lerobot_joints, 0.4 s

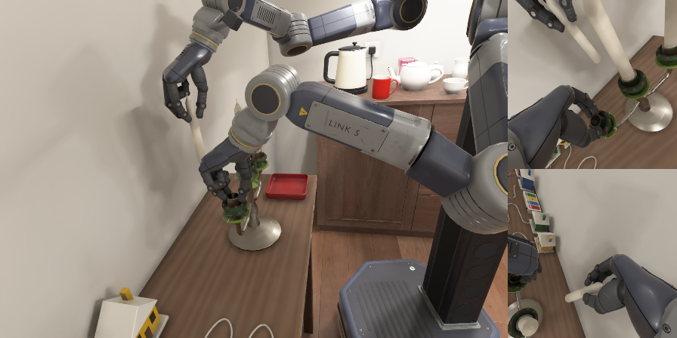R joints -9 86 -60 49 51 -75 25, 630 122 1103, 0 0 -100, 89 46 0, 11, tips 15 32 125, 24 58 125, 6 58 126, -10 41 61, -21 40 55. L joints 56 57 -68 92 57 -73 -3, 551 242 972, -1 0 -100, -90 43 1, 21, tips 14 -28 124, 24 -64 125, 6 -64 124, -10 -40 59, -21 -40 54. Torso joints 618. Base. Camera 465 731 1288, 7 -88 -48, -99 -2 -11
{"right_j1.pos": -8.9, "right_j2.pos": 85.8, "right_j3.pos": -60.4, "right_j4.pos": 49.3, "right_j5.pos": 50.8, "right_j6.pos": -75.1, "right_j7.pos": 24.7, "right_grip.pos": 11, "right_thumb_x.pos": 15.3, "right_thumb_y.pos": 32.2, "right_thumb_z.pos": 124.5, "right_index_x.pos": 24.1, "right_index_y.pos": 57.7, "right_index_z.pos": 125.4, "right_middle_x.pos": 5.8, "right_middle_y.pos": 58.2, "right_middle_z.pos": 125.7, "right_ring_x.pos": -9.7, "right_ring_y.pos": 41.3, "right_ring_z.pos": 61.4, "right_little_x.pos": -21.2, "right_little_y.pos": 40.0, "right_little_z.pos": 55.4, "left_j1.pos": 56.2, "left_j2.pos": 57.0, "left_j3.pos": -67.6, "left_j4.pos": 92.0, "left_j5.pos": 57.3, "left_j6.pos": -73.0, "left_j7.pos": -2.8, "left_grip.pos": 22, "left_thumb_x.pos": 13.8, "left_thumb_y.pos": -28.3, "left_thumb_z.pos": 124.1, "left_index_x.pos": 23.7, "left_index_y.pos": -64.2, "left_index_z.pos": 124.9, "left_middle_x.pos": 6.4, "left_middle_y.pos": -64.5, "left_middle_z.pos": 124.4, "left_ring_x.pos": -10.0, "left_ring_y.pos": -39.9, "left_ring_z.pos": 58.9, "left_little_x.pos": -21.4, "left_little_y.pos": -39.8, "left_little_z.pos": 53.6, "t1.pos": 618.4, "forward.pos": 0.0, "left.pos": 0.0, "turn_left.pos": 0.0}

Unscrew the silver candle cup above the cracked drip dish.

{"right_j1.pos": -8.9, "right_j2.pos": 85.9, "right_j3.pos": -60.4, "right_j4.pos": 49.2, "right_j5.pos": 50.8, "right_j6.pos": -75.1, "right_j7.pos": 24.7, "right_grip.pos": 0, "right_thumb_x.pos": 14.9, "right_thumb_y.pos": 36.1, "right_thumb_z.pos": 123.6, "right_index_x.pos": 23.1, "right_index_y.pos": 56.0, "right_index_z.pos": 125.0, "right_middle_x.pos": 5.7, "right_middle_y.pos": 55.7, "right_middle_z.pos": 124.7, "right_ring_x.pos": -9.8, "right_ring_y.pos": 41.4, "right_ring_z.pos": 61.3, "right_little_x.pos": -20.9, "right_little_y.pos": 39.9, "right_little_z.pos": 55.3, "left_j1.pos": 50.7, "left_j2.pos": 54.0, "left_j3.pos": -69.4, "left_j4.pos": 99.4, "left_j5.pos": 29.9, "left_j6.pos": -83.6, "left_j7.pos": 40.0, "left_grip.pos": 7, "left_thumb_x.pos": 16.7, "left_thumb_y.pos": -38.5, "left_thumb_z.pos": 121.7, "left_index_x.pos": 22.9, "left_index_y.pos": -60.0, "left_index_z.pos": 123.6, "left_middle_x.pos": 6.4, "left_middle_y.pos": -60.3, "left_middle_z.pos": 122.9, "left_ring_x.pos": -10.0, "left_ring_y.pos": -41.3, "left_ring_z.pos": 56.9, "left_little_x.pos": -21.5, "left_little_y.pos": -41.0, "left_little_z.pos": 51.3, "t1.pos": 618.0, "forward.pos": -0.1, "left.pos": 0.1, "turn_left.pos": 0.0}
